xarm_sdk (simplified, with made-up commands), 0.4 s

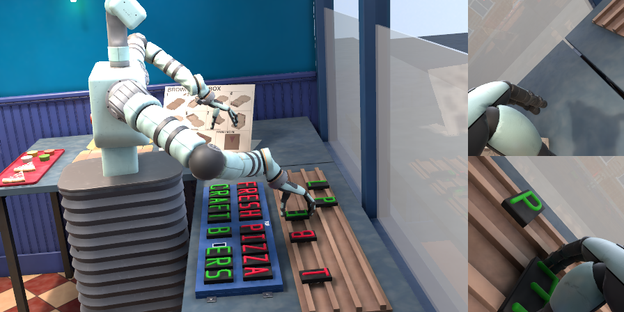R 495 -246 29, 0 1 -100, 99 -14 0, 70, tips 13 -4 104, 18 79 105, 3 80 106. L 377 420 157, 1 0 -100, -100 0 -1, 81, tips 13 9 104, 18 -87 105, 3 -89 105. Base. Camera 96 -1841 743, 13 94 -30, 98 -16 -8
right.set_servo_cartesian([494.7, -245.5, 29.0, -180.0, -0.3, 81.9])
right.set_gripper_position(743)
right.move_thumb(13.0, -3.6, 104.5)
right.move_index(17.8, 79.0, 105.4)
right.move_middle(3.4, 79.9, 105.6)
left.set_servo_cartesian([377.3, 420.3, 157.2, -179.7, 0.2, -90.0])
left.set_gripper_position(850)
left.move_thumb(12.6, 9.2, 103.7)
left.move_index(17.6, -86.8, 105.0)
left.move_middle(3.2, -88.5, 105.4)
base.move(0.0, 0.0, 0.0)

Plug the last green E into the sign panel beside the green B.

right.set_servo_cartesian([494.6, -245.4, 39.6, -180.0, -0.3, 82.1])
right.set_gripper_position(558)
right.move_thumb(14.9, 39.5, 100.9)
right.move_index(16.8, 51.9, 104.0)
right.move_middle(3.4, 68.9, 104.6)
left.set_servo_cartesian([377.4, 420.4, 157.0, -179.7, 0.2, -90.0])
left.move_thumb(12.6, 9.1, 103.9)
left.move_index(18.1, -87.5, 104.9)
left.move_middle(3.7, -89.1, 105.3)
base.move(0.0, 0.1, 0.0)
